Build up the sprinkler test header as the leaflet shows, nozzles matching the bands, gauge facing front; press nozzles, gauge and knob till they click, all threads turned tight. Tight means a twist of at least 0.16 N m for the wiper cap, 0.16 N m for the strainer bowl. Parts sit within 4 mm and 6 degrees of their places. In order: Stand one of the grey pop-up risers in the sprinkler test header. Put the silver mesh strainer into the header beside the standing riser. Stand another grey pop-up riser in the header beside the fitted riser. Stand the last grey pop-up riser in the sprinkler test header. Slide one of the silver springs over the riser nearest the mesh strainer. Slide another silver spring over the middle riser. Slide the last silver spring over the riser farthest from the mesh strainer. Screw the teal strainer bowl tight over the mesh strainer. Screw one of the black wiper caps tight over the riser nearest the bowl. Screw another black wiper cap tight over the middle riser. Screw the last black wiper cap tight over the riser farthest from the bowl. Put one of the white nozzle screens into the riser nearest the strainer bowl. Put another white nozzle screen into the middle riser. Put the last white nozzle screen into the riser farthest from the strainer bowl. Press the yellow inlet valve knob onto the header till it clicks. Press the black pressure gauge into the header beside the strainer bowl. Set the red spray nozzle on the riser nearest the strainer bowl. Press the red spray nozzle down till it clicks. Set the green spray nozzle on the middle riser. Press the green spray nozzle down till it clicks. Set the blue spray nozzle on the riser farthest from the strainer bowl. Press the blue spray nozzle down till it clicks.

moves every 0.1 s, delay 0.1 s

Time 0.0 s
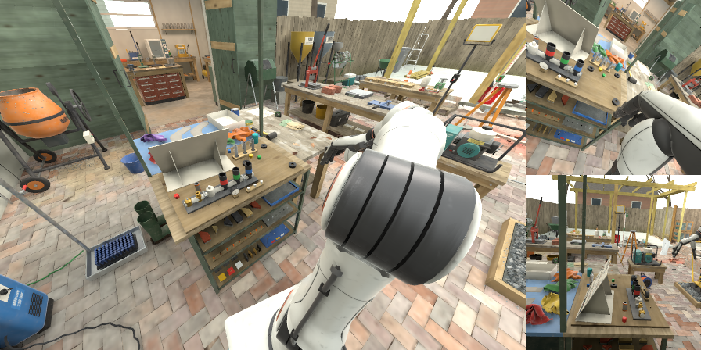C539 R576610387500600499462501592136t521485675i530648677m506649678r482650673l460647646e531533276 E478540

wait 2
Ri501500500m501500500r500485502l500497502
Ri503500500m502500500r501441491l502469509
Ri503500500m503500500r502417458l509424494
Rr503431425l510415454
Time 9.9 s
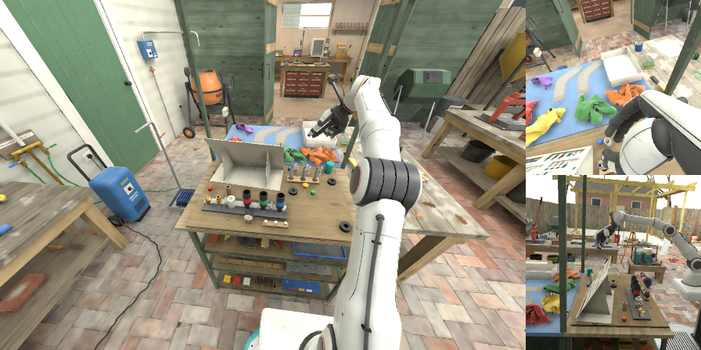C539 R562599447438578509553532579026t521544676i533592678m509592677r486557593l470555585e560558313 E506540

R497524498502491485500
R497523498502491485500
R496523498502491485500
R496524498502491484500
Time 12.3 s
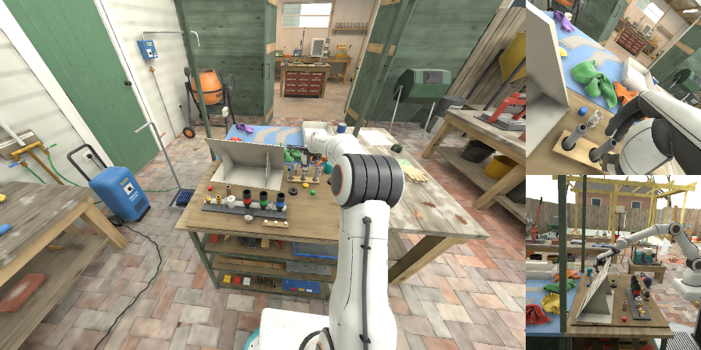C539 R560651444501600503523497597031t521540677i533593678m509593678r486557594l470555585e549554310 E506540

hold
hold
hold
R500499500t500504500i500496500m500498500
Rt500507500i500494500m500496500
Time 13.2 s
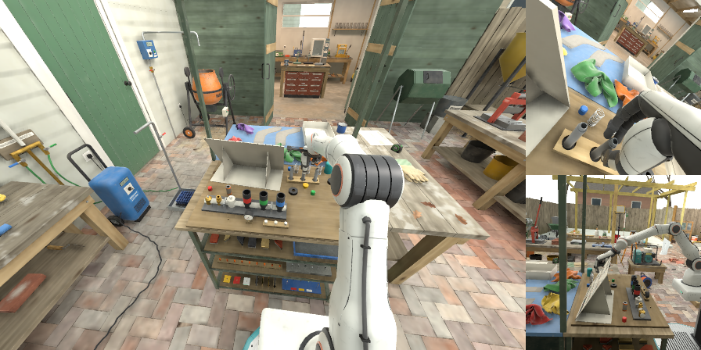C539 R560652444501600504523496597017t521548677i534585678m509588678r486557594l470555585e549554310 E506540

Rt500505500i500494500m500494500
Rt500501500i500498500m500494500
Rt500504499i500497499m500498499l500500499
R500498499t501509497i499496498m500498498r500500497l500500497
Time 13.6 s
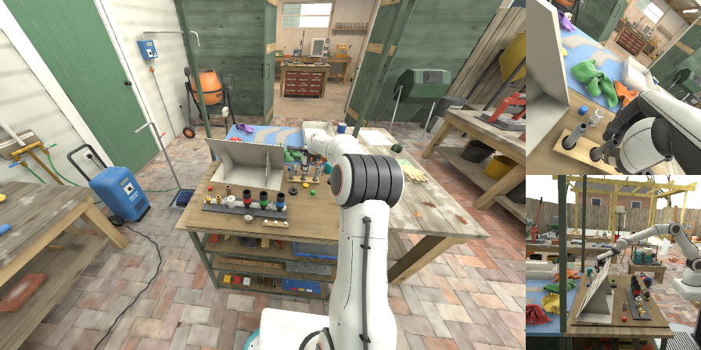C539 R560651444501600504523496597011t521549677i534581679m509583679r486557594l470555585e549554310 E506540

R500491499t501511496i499495498r500500496l501501496
R500482498m500497498r500500496l501501496
R499476494t502510497i499494498m500495498r500500496l501501496
R496475488m500494498r500500496l501501497
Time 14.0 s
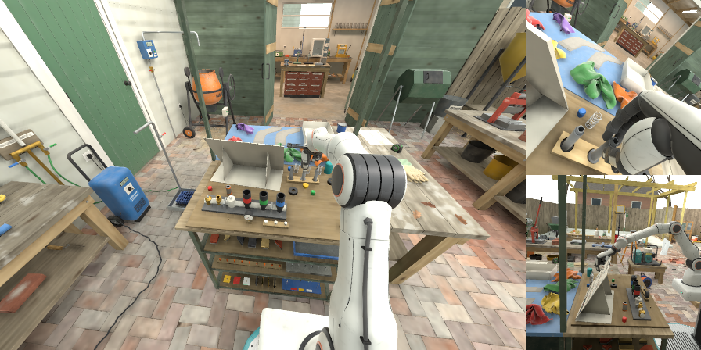C539 R560647443501600504523496597009t521552676i534581678m509584678r486557590l470556580e549553309 E506540

R490473476i498493498r500501496l501501497
R484473465t502511497r500501496l500501497
R477474459t502512497r500501496l500501497
R473478458t502513496i499493497m500494497r499501496l500501497
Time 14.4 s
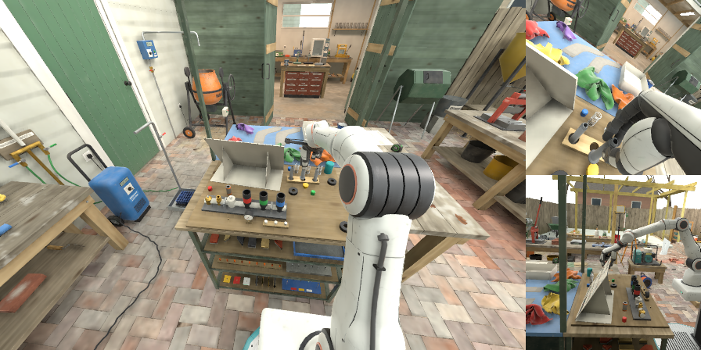C539 R554635432501600505523495597008t521552676i534580678m509583678r486558585l470558576e547545298 E506540

R469480458r499501497l500501497
R467481460r499501497
R463482463i498493498r500502498
R460484465
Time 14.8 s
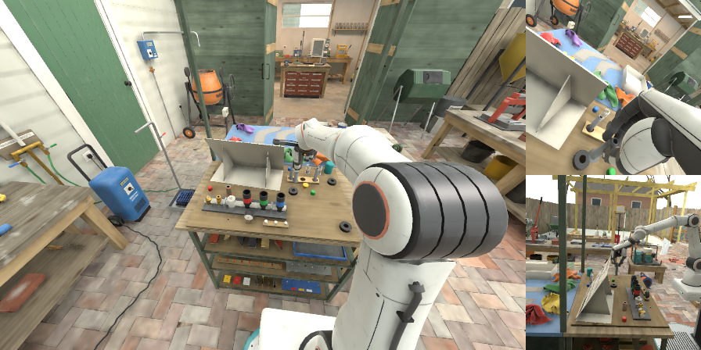C539 R541627415501600505523495597008t521552676i534580678m509583678r486559580l469559573e543537280 E506540

R457484467
R456485470
R452486473
R450488477
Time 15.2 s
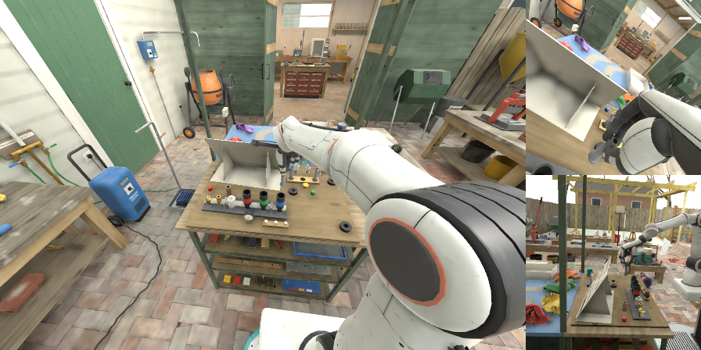C539 R522620401501600505523495597008t521552676i534580678m509583678r486560580l469559573e541534267 E506540

R449490482
R448491485
R448494489
R450497492t503513496r499501499
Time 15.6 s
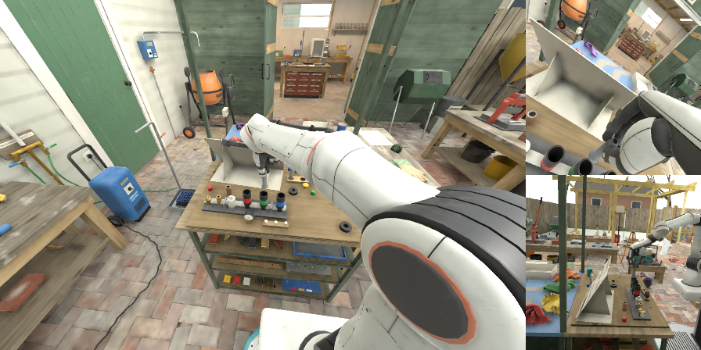C539 R500616394502600505523495597008t521552676i534580678m509583678r486560580l469559573e539533265 E506540

R458502496
R470506499499499501500
R484509500
R494508500
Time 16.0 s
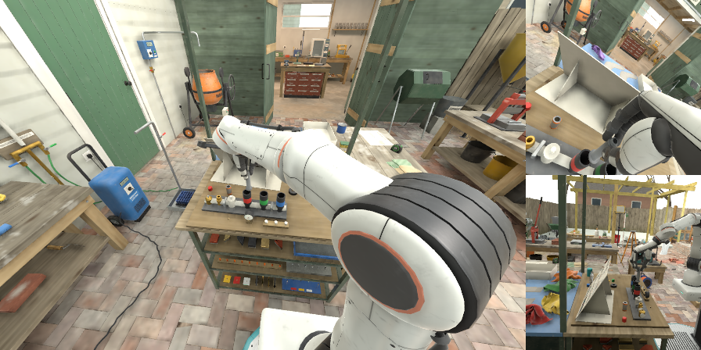C539 R483617393502600504523496597008t521552676i534580678m509583678r485561580l469559573e534535269 E506540

R499505499
hold
hold
hold
hold
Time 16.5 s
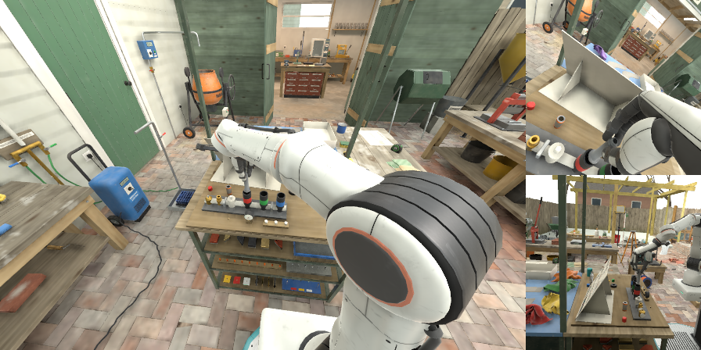C539 R482620393501600503523496597008t521552676i534580678m509583678r485561580l469559573e533535271 E506540

R502499500
hold
R502499500
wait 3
R501503498501500502500
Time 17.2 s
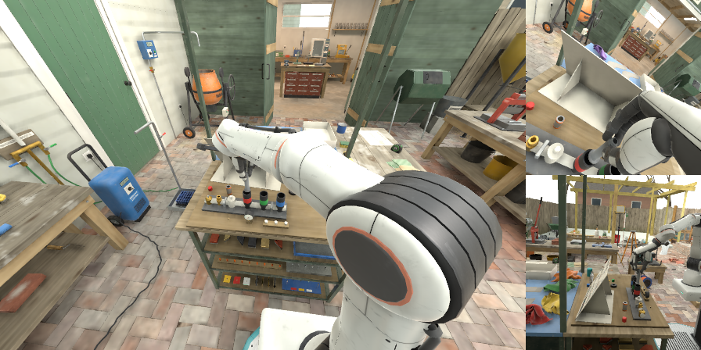C539 R483620393501600503523496597008t521552676i534580678m509583678r485561580l469559573e533535271 E506540

R501508497502500503500
R501510498502500502500
R501512498501500501500
R501519499
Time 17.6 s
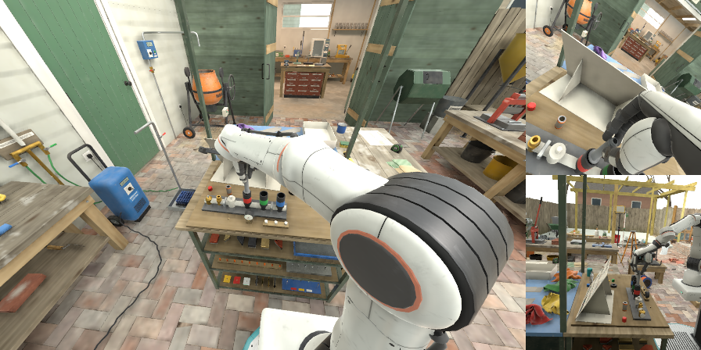C539 R483623393498600505523495597008t521552676i534580678m509583678r485561580l469559573e534535270 E506540

R501526499
R501528500
R501526499
R501520499
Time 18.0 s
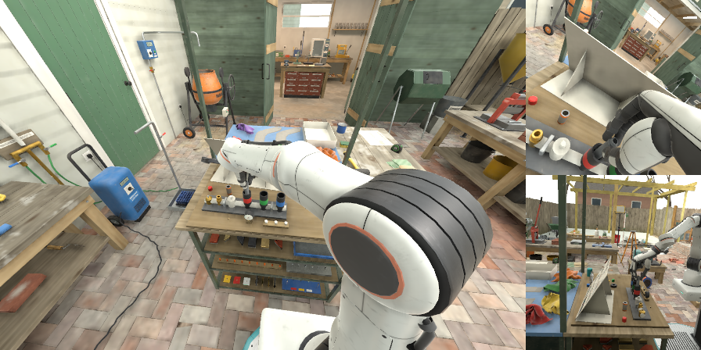C539 R482633393498600505523495597008t521552676i534580678m509583678r485561580l469559573e532535272 E506540

R501512499
R501505499
hold
hold
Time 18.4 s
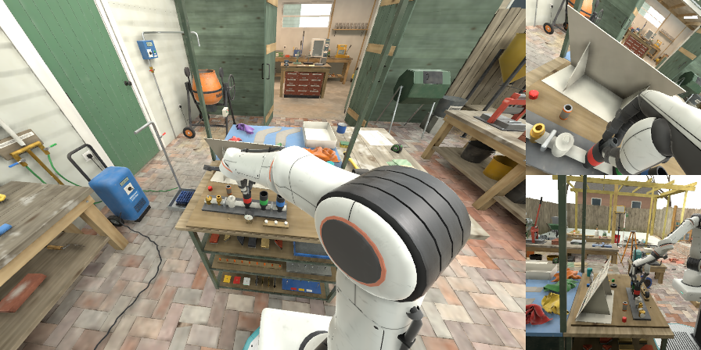C539 R483640392498600505523495597008t521552676i534580678m509583678r485561580l469559573e531536274 E506540

R501498499t503510497i498494498m499496498
Rt501503499i499498499m500499499
Rt500499500i500501500m500501500
R501497499t500499500i500501500m501501500
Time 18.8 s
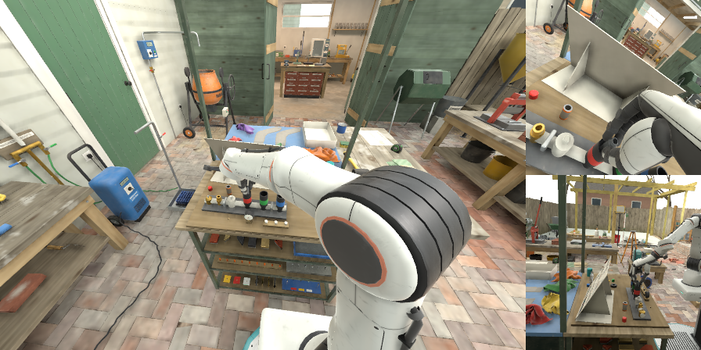C539 R483640392498600505523495597010t521551676i534581678m509583678r485561580l469559573e531536274 E506540

R501490499t500498500i500502500m500502500
R501483499t500498500i500502500m500503500
R501479499t500495500i500507500m500506500r500499502l500499502
R498479500t500490500i500512500m500510500r501496504l500498505
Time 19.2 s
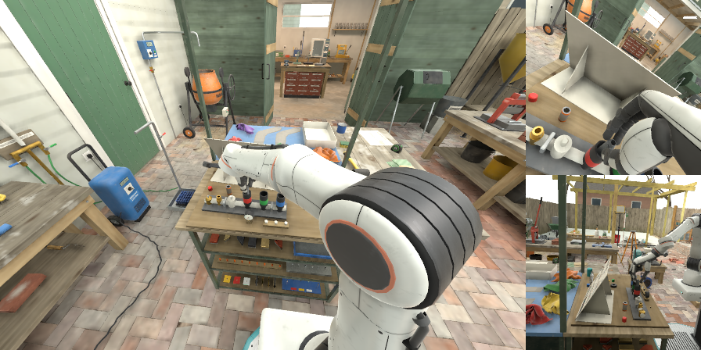C539 R483635392498600506523495597015t521549677i534583679m509586678r485561580l469559573e532536273 E506540

R491485502t500489500i500512500m500509500r500498508l500498504
R483495506500499499500r500499506l501498507
R473506513499498499500r500500504l501499506
R466515520499497500500r500500503l501499506
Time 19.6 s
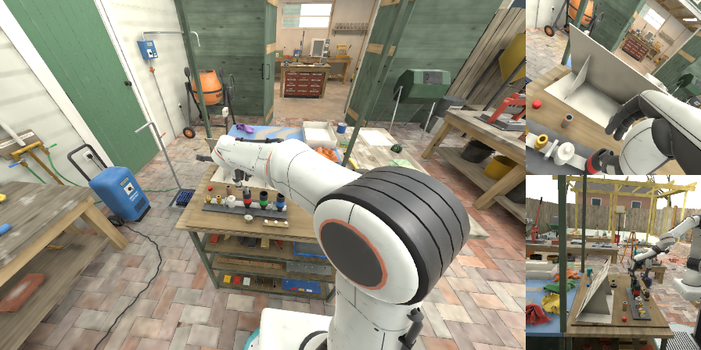C539 R477630395499600506522495597037t521537677i534596679m509596678r486558588l469556580e531536274 E506540

R465523525500496499500r500500503l501500503
R468526529500496499500r500500503l501500502
R473527532500496500500r500500503
R478528532500496500500r500500503
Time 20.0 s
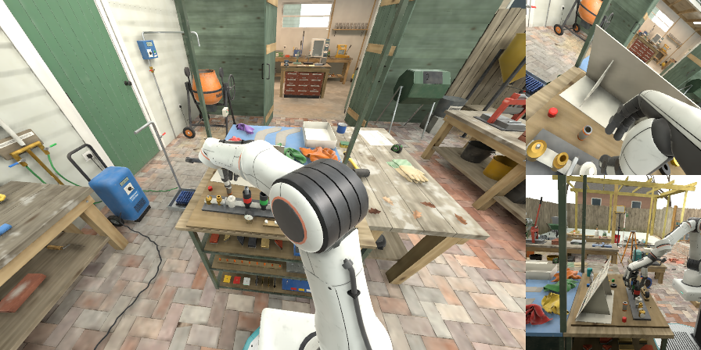C539 R462641406501600503516497599038t521537677i534597679m509596678r486557591l470556584e520543288 E506540

R484525528
R490521522501498501500
R496514514
R500509506
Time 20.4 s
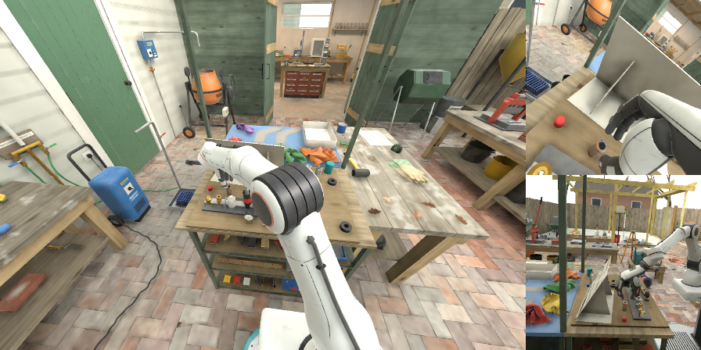C539 R455652417501600502512498599038t521537677i534597679m509596678r486557594l470556585e512554300 E506540

R501503502
hold
hold
hold
R501505499
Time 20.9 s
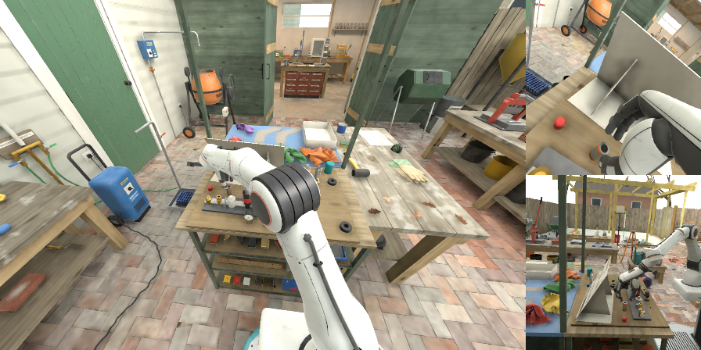C539 R455654418501600503512497599038t521537677i534597679m509596678r486557594l470556585e511555302 E506540

R500511499501500500500
R500516499
R501516499
R501512499
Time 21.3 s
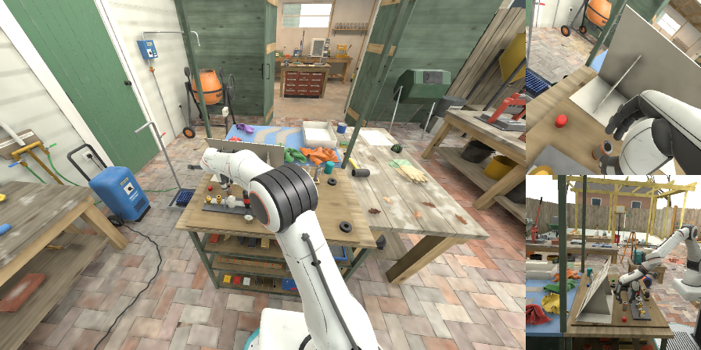C539 R455658418501600503512497599038t521537677i534597679m509596678r486557594l470556585e510556303 E506540

R501508499
hold
hold
hold
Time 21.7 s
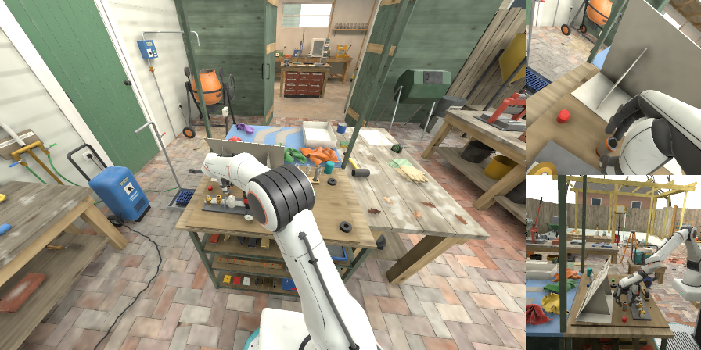C539 R455663418501600503512497599038t521537677i534597679m509596678r486557594l470556585e510557304 E506540

hold
R501499499t500503500i500495499m500497500
R501500499t500505500i500493499m500495500
Rm500495500
Rt500504500i500496500m500495500
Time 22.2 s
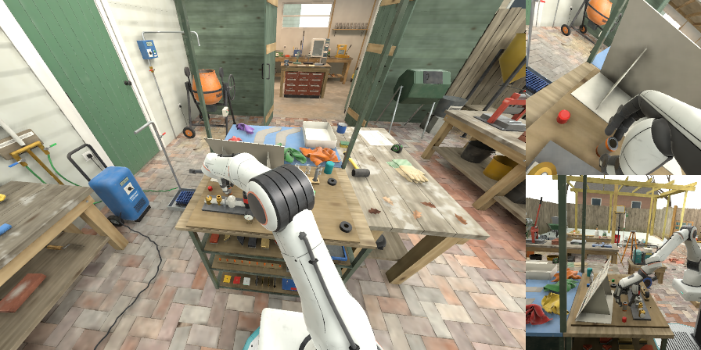C539 R455663418501600504512496599032t521539677i534592678m509594678r486557594l470556585e510557304 E506540

Rt500504500i500496500m500495500
Rt500504500m500495500
Rt500504500i500496500m500495500
Rt500504500i500496500m500495500
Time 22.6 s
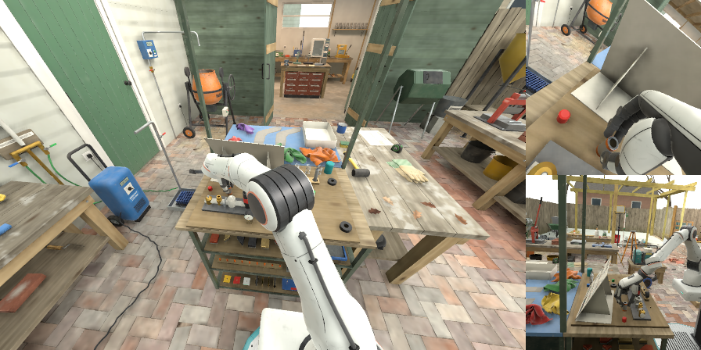C539 R455663418501600503512496599021t521544677i534587678m509587678r486557594l470556585e510558304 E506540

Rt500499500i500496500m499500500
R501497499t500503499i499500500m500499499
R501491499t501508498i499499499m500497498r500500498l500500498
R500484499t501512497i499498499m500495498r500500496l501500496
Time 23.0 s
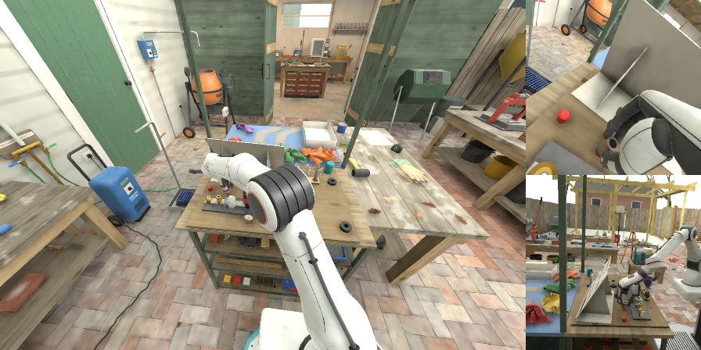C539 R455663418501600503512496599019t521544677i534584678m509585678r486557594l470556585e510557304 E506540

R500478498t501508498m500496499r500500496
R501475497i499496499r500500496l501501496
R503468494t500507498m499495498r500500496l501501496
R505464488t500508498r500501496
